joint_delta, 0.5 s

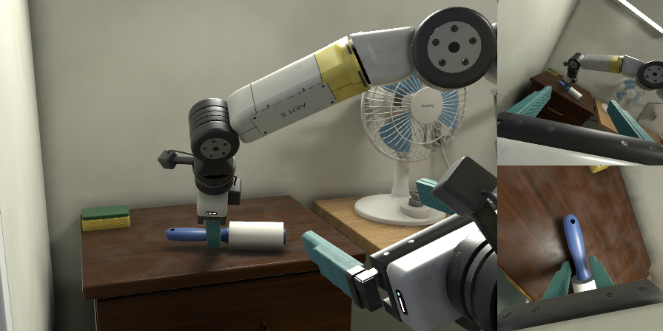R joints -13 77 -1 41 132 -60 10, 861 -111 38, 30 -49 -82, 35 -74 57, 38. L joints 51 31 -5 137 80 84 24, 469 252 232, 71 -70 -7, -65 -69 32, 110. Camera 342 728 396, 46 -86 -23, -88 -47 0

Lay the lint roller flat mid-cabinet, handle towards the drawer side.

R506511502488497505494500
